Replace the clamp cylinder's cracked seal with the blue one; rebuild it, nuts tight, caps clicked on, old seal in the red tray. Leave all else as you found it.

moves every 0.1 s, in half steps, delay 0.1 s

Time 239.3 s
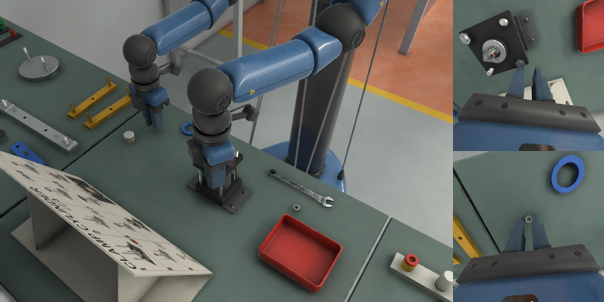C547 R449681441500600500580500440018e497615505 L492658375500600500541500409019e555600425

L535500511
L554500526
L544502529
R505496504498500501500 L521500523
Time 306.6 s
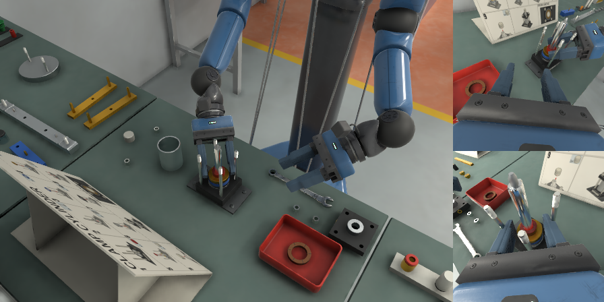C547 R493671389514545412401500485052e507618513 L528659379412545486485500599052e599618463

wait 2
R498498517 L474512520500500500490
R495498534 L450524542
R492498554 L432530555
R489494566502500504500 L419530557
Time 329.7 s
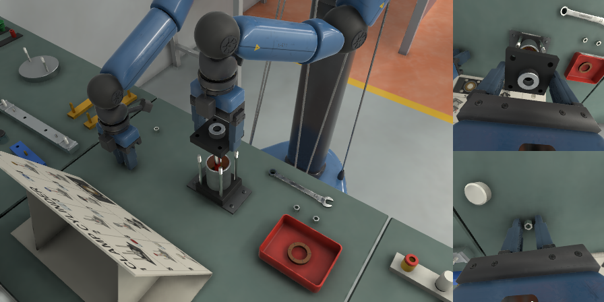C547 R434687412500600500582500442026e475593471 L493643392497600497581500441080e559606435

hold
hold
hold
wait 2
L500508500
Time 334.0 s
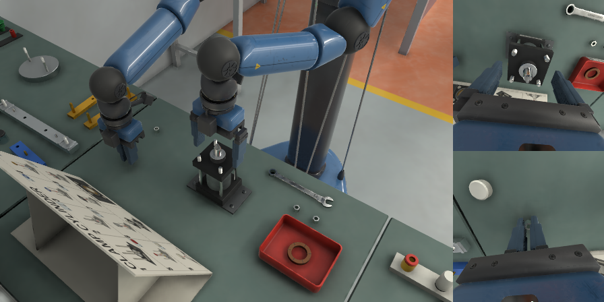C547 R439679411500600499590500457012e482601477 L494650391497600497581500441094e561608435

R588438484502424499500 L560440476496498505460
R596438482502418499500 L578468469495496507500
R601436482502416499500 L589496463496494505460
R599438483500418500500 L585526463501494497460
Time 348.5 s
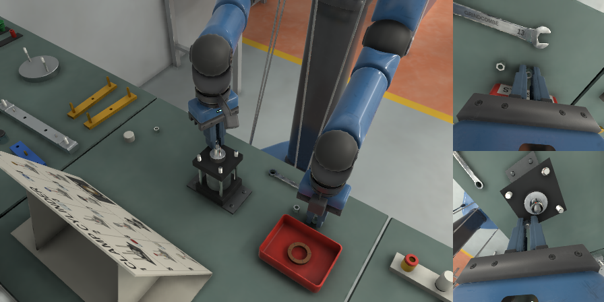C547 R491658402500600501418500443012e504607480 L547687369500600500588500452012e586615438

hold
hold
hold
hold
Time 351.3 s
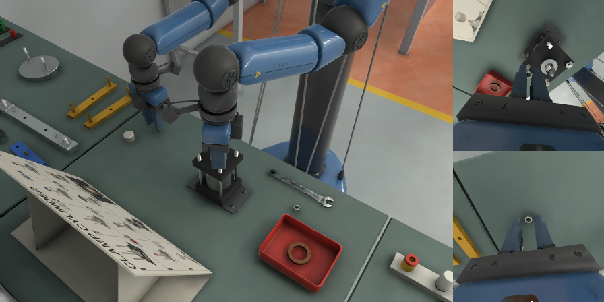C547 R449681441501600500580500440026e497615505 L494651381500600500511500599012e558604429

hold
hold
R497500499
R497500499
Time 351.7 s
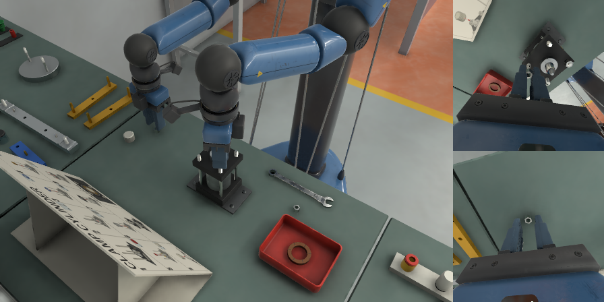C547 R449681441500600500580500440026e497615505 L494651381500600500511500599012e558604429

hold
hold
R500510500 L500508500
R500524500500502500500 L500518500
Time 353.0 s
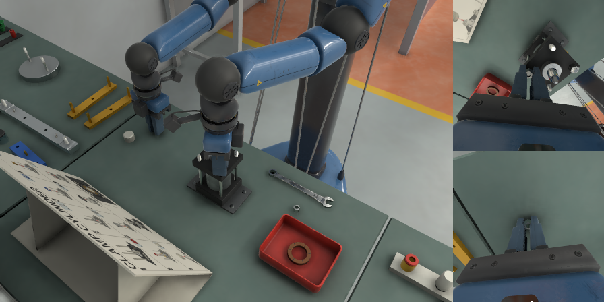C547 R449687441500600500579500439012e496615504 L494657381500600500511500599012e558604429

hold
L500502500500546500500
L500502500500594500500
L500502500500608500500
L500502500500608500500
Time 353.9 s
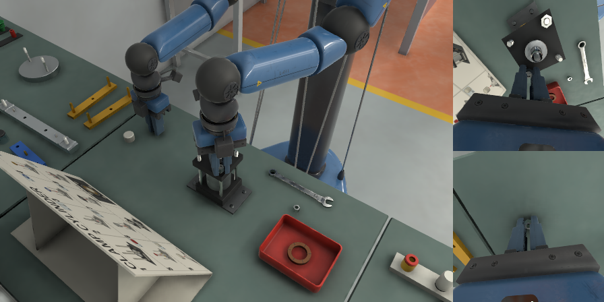C547 R449687441500600500579500439012e496615504 L494657381500600500600500505012e558604429

L500502500499610498500
L500502500499610498500
L500502500500610500500
L500502500500602500510
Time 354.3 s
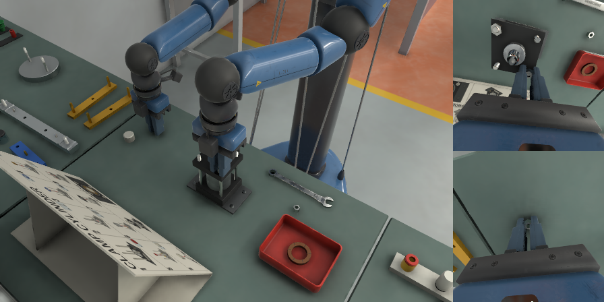C547 R449687441500600500579500439012e496615504 L494657381500600500569500428012e558604429

L500502500500562500506
L500502500500522500500
hold
hold
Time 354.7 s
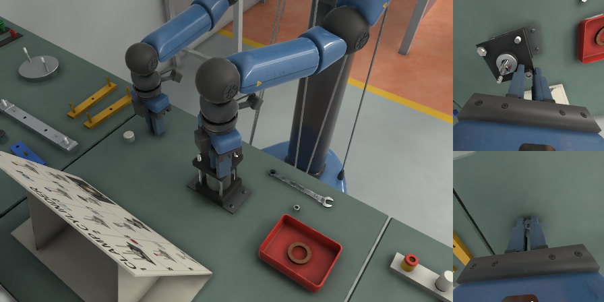C547 R449687441500600500579500439012e496615504 L494657381500600500546500411018e558604429

hold
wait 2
L515502503
L530504505
L523504501
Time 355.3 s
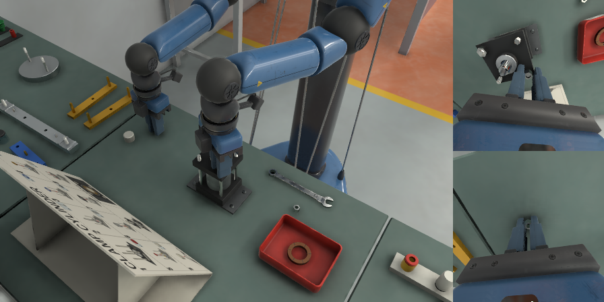C547 R449687441501600500579500439012e496615504 L497657382500600500547500411018e561606431

L516502496
L514502484
L514500475
L507500474
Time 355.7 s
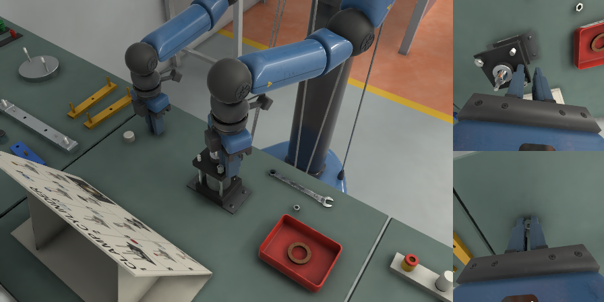C547 R449687442500600500579500439012e496615504 L500658381500600501546501411019e562606430

L494500480
L469502475
L447500471
L453500484
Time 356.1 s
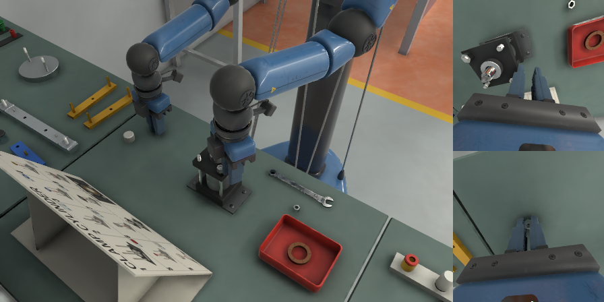C547 R449687441500600500579500439012e496615504 L498658376500600500547500412018e557602426

L473500500
L485498514
L488498524
L494498523
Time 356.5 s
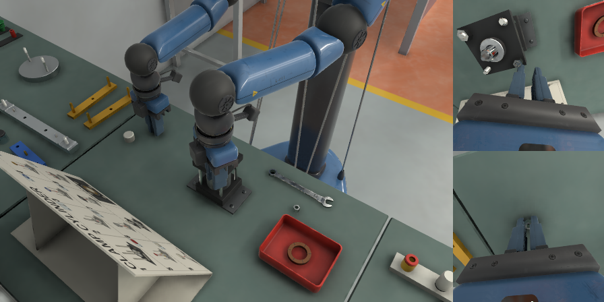C547 R449687441501600500579500439012e496615504 L492658376500600500547500411017e555600426

L502500521
L515500521
L526500525
L520500517
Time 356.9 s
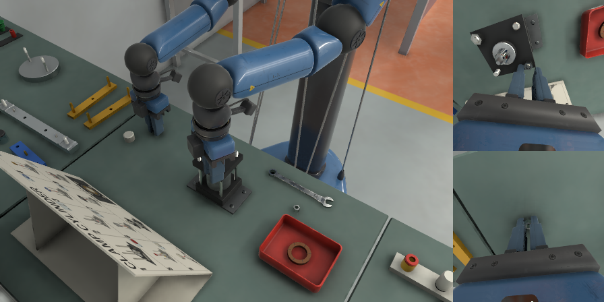C547 R448687441501600500579500439012e496615504 L493658380500600500547500411018e558603429

L507498505
hold
hold
hold
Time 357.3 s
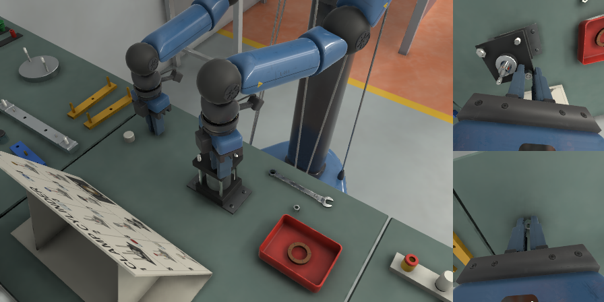C547 R449687441500600500579500439012e496615504 L495658381500600500547500411018e558604429

hold
L515500503
L529500508
L524500503
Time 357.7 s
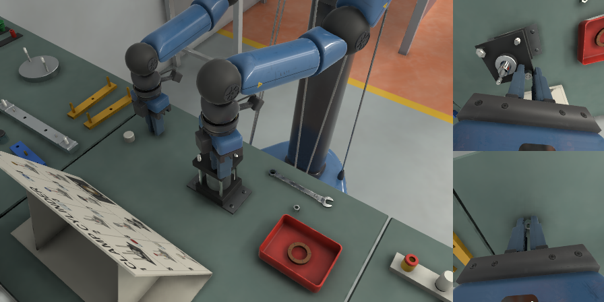C547 R449687441501600500579500439012e496615504 L497658382500600500547500412018e561606431

L514500497
L512500485
L514500475
L507500474
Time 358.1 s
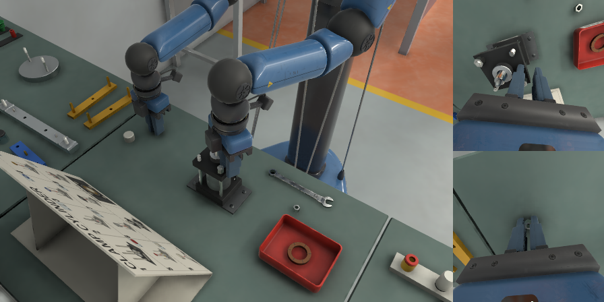C547 R449687441500600500579500439012e496615504 L500658381500600500546500411018e562606430

L495500482
L468500478
L447500471
L452498482
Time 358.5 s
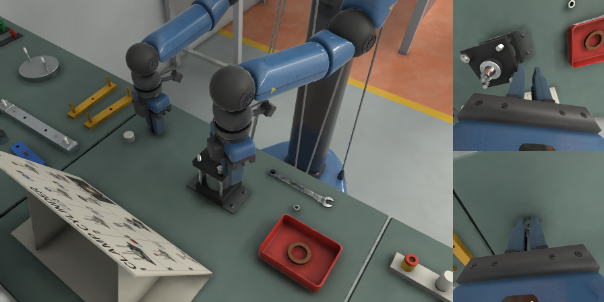C547 R449687441500600500579500439012e496615504 L498658376500600500547500412018e557602425

L474498498
L483498515
L486498525
L494500523
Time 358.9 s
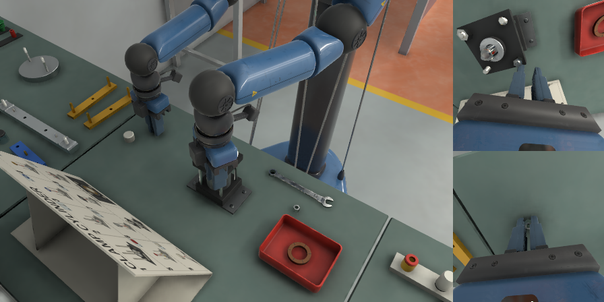C547 R449687441501600500579500439012e496615504 L491658376500600500546500411018e554600426

L502500517
L515500519
L525500523
L522500516
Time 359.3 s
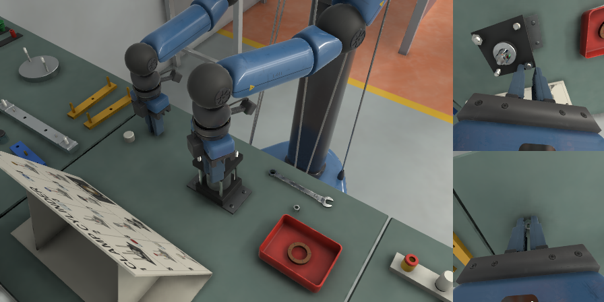C547 R449687441501600500579500439012e496615504 L492658380500600500547500411018e557603429

hold
hold
hold
hold
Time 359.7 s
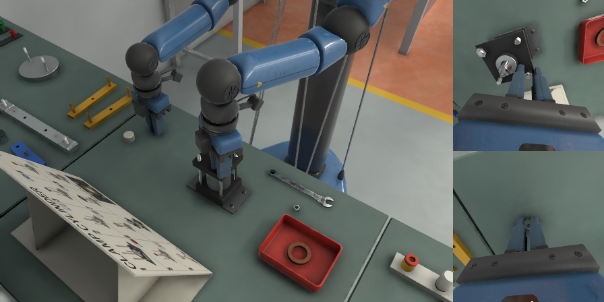C547 R449687441500600500579500439012e496615504 L495658381500600500547500411018e558604429

hold
L500500500500464500500
L500498500500436500482
L500498500500456500500
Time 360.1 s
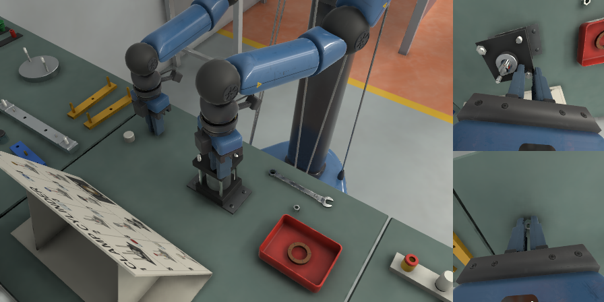C547 R449687441500600500579500439012e496615504 L494658381500600500562500422018e558604429

L500500500500484500500
hold
hold
hold
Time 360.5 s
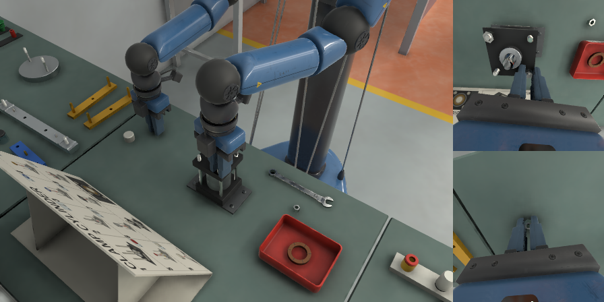C547 R449687441501600500579500439012e496615504 L494658381500600500572500431013e558604429

L499500498500510500500
L499500498500550500500
L499500498500592500500
L500500500500610500500
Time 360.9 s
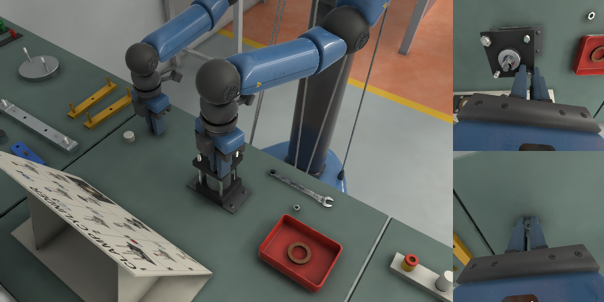C547 R449687441500600500579500439012e496615504 L494658381500600500551500414012e558604429

L500500500500614500500
L500500500499616498500
L500500500500616500500
L500500500500614500500
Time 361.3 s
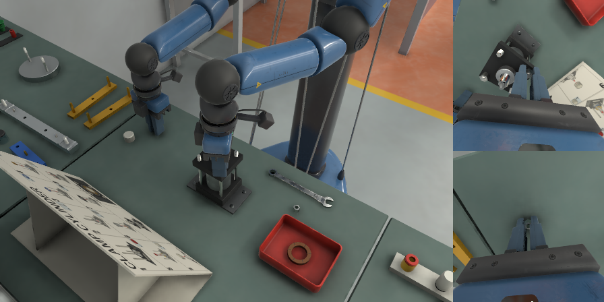C547 R449687441500600500579500439012e496615504 L494658381500600500466500406012e558604429

L500500500500614500500
L500500500500616500500
L500500500500616500500
L500500500500614500500
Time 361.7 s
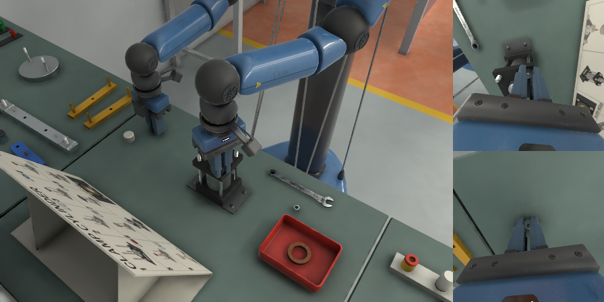C547 R449687441501600500579500439012e496615504 L494658381500600500406500467012e558604429

L500500500500614500500
L500500500498614501500
L500500500500606500500
L500500500500566500500
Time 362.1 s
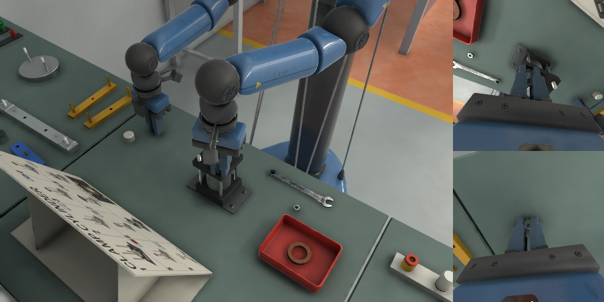C547 R449687441501600500579500439012e496615504 L494658381500600500414500551012e558604429

L500500500500522500500
hold
hold
L500500500500500500510
L500500500500500500506
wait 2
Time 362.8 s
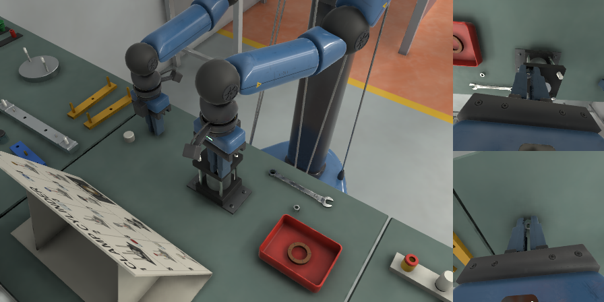C547 R449687441500600500579500439012e496615504 L494658381500600500426500567012e558604429

hold
hold
L500500500500476500500
L500500500500436500500
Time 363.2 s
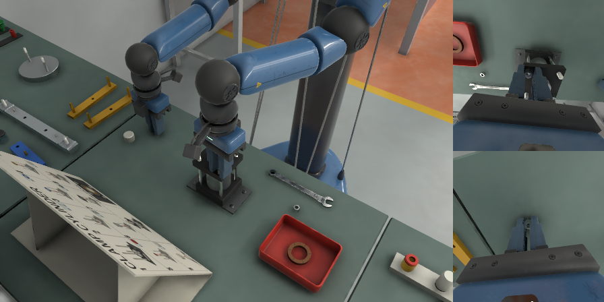C547 R449687441500600500579500439012e496615504 L494658381500600500424500565018e558604429

L500500500500408500500
L499500498500400500500
L499500498500398500500
L500498500500398500500
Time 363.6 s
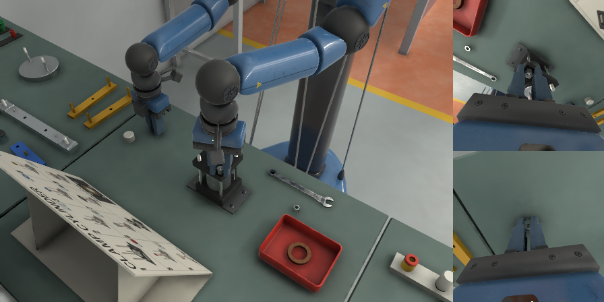C547 R449687441500600500579500439012e496615504 L494658381500600500400500501018e558604429

L500498500500398500500
L498500501500398500500
L498500501500398500500
L500500500500400500500
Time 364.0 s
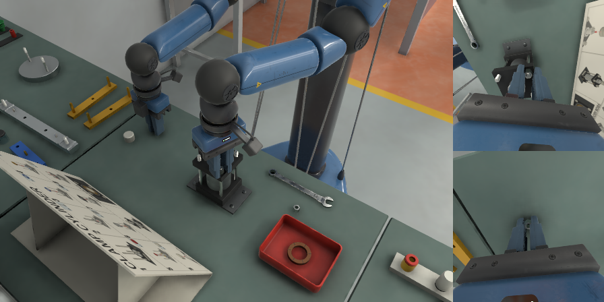C547 R449687441500600500579500439012e496615504 L494658381500600500429500430018e558604429

L500500500500400500500
L500500500500398500500
L500500500500398500500
L500500500500398500500
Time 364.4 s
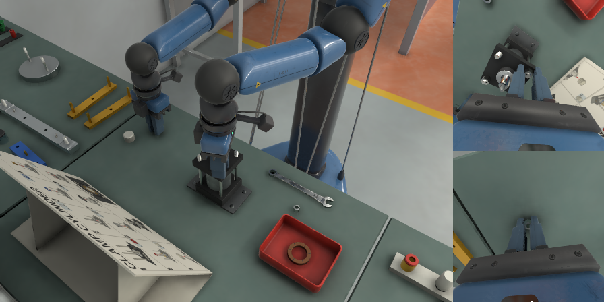C547 R449687441500600500579500439012e496615504 L494658381500600500499500400018e558604429

L500500500500398500500
L500500500501398502500
L500500500501422502482
L500500500500464500500
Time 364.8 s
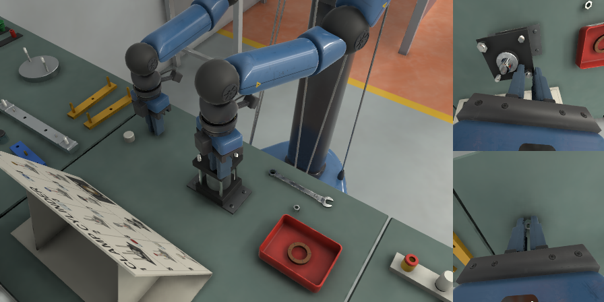C547 R449687441500600500579500439012e496615504 L494658381500600500568500427018e558604429

hold
hold
hold
hold
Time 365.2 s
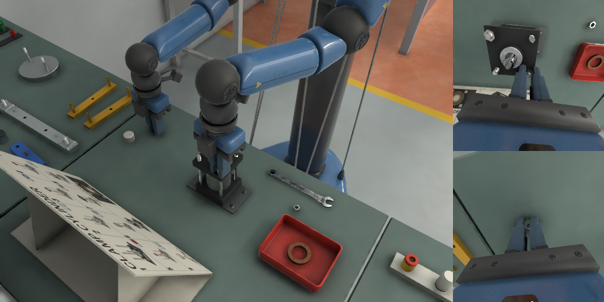C547 R449687441500600500579500439012e496615504 L494658381500600500574500433012e558604429

L500500500500524500500
L500500500500568500500
L500500500500598500500
L500500500500604500500
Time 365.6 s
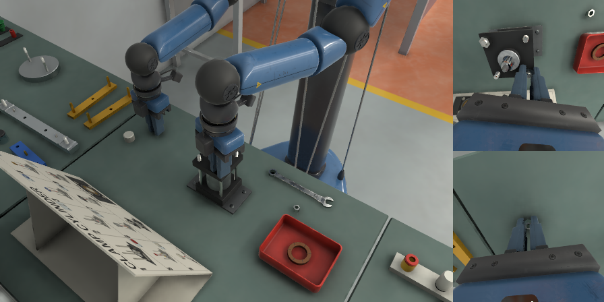C547 R449687441500600500579500439012e496615504 L494658381500600500547500412012e558604429

L500500500500604500500
L500500500499606498500
L500500500499606498500
L500500500500606500500
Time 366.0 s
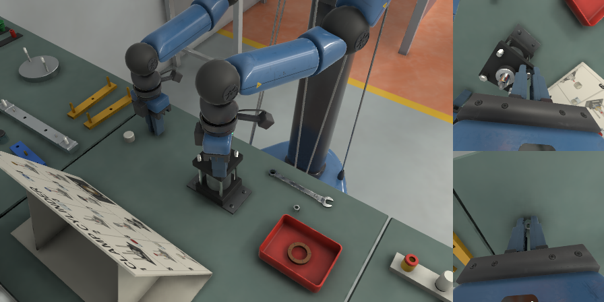C547 R449687441500600500579500439012e496615504 L494658381500600500469500405012e558604429

L500500500500606500500
L500500500500606500500
L500500500500606500500
L500500500500608500500
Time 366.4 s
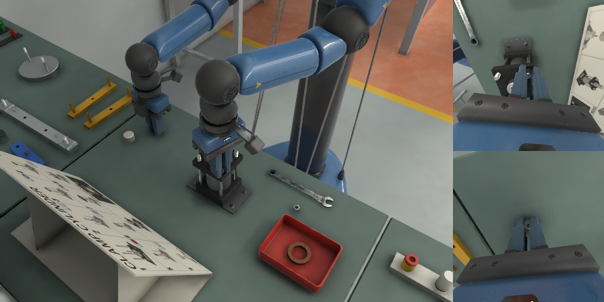C547 R449687441500600500579500439012e496615504 L494658381500600500410500457012e558604429

L499500498500584500500
L500500500498540501500
hold
L500500500
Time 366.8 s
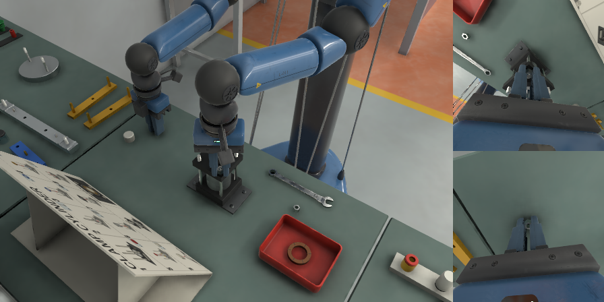C547 R449687441500600500579500439012e496615504 L494658381500600500400500504013e558604430

hold
L500500500502502499510
L500500500502502499506
hold
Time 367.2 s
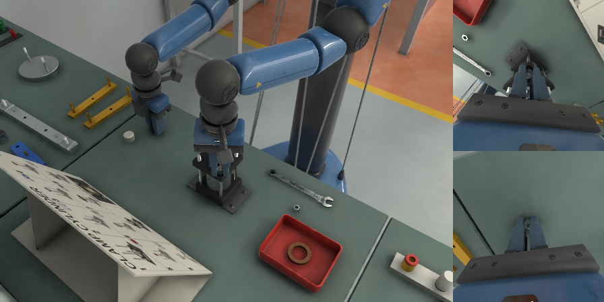C547 R449687441500600500579500439012e496615504 L494658381500600500400500504020e558604429

hold
hold
hold
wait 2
R503486494500492500500 L500488500
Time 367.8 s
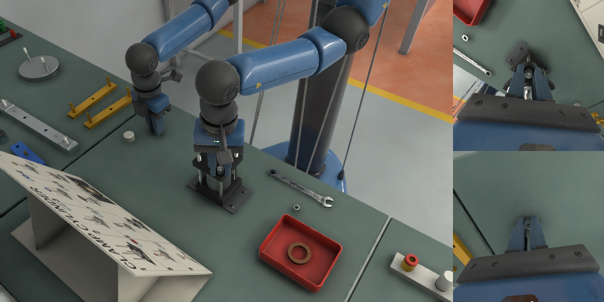C547 R449687441500600500579500439012e496615504 L494658381500600500400500505019e558604429

R509468486500480500500 L500476500500498500500
R518454470498458501500 L506470499498490501500
R529448456500436500500 L520468499500478500507
R539446444500420500500 L538476496500456500500
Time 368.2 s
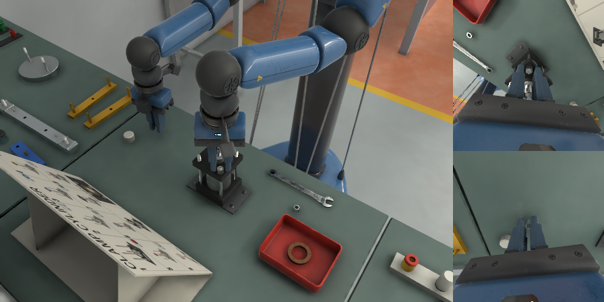C547 R453678435500600500594500467012e497615502 L496652381500600500400500496019e559604429

R543446435500408500500 L554486492500432500500
R546448431500400500500 L570496491500414500500
R546448429500398500500 L576504490500402500500
R546448429500398500500 L571518493500400500500
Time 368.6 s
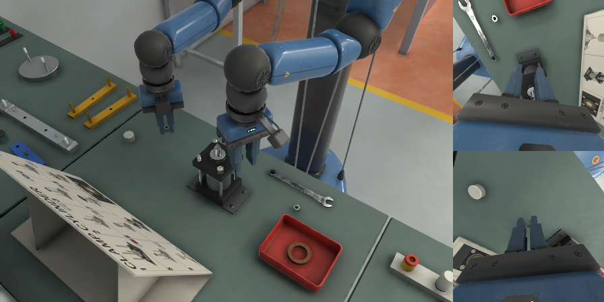C547 R463666420500600500592500540012e497612492 L511650379500600499422499438026e568609432

R546446429500398500500 L563532495502402499500
R546448431500398500500 L555548494502400499500
R544454432500400500500 L551560494500398500500
R545464430502402499500 L547566496500398500500
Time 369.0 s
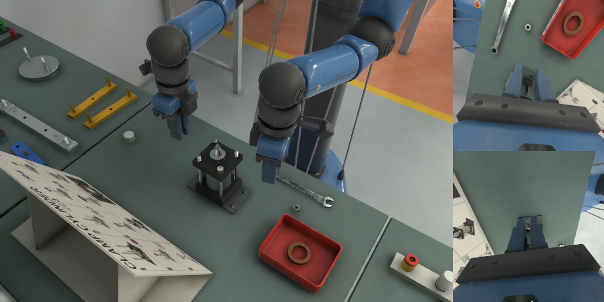C547 R473655404499600500536500593012e497606480 L523661378500600500488500401026e577613436

R546472429500406500500 L546566494500396500500
R540484439499420498500 L546566494500398500500
R533494454499438498500 L545562495500404500500
R518498475497466499500 L537552497500420500500
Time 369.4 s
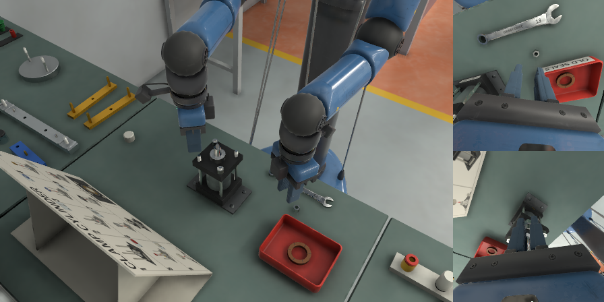C547 R482651391500600501475499597012e499599468 L534676377500600501561501421026e583615440

L526538498497440499500
R498500501500500500500 L514520502499466498500
L505504502500490500500
hold
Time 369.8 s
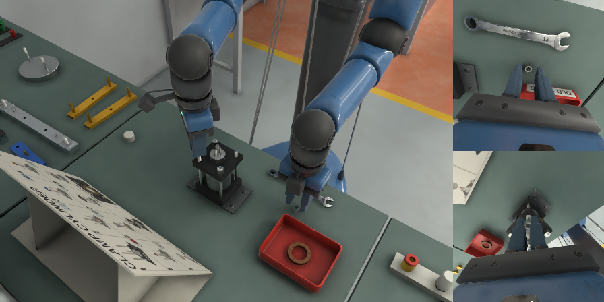C547 R482651390500600500471500596012e499599468 L538681376500600500581500442026e584615441

hold
hold
hold
R501498502
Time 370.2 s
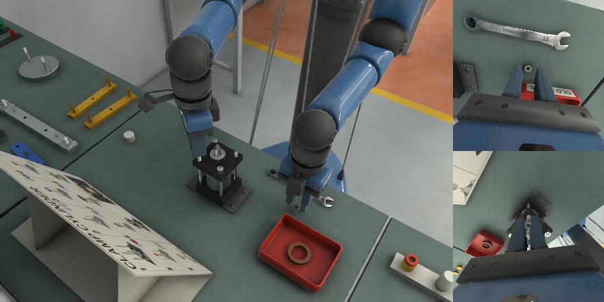C547 R483651390500600500471500596012e499599468 L538681376500600500581500442026e584616441

hold
R503500501
hold
hold
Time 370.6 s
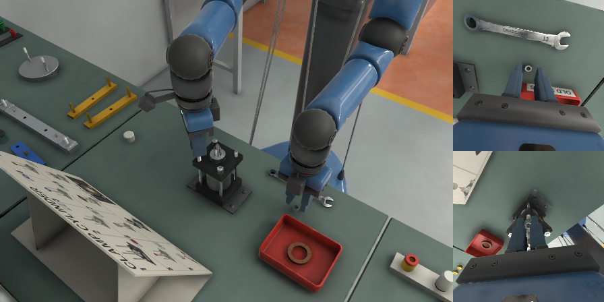C547 R483651390500600500471500596012e499599468 L538681376500600500581500442026e584616441

hold
R500508500 L500512500
R499516503 L498524501
R498518501 L498526501
R500518500 L500524500500500500474
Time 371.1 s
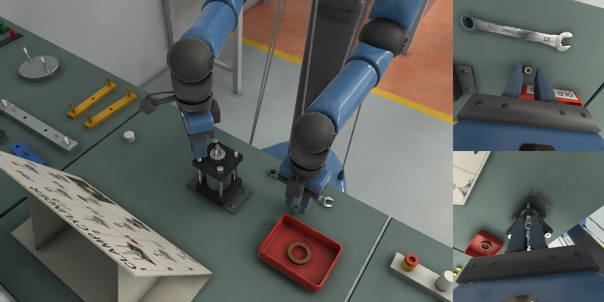C547 R483653390500600500471500596012e499599468 L537684376500600500581500442026e584615440

R500516500 L503514501
R500512500
R501506502 L501500502
hold
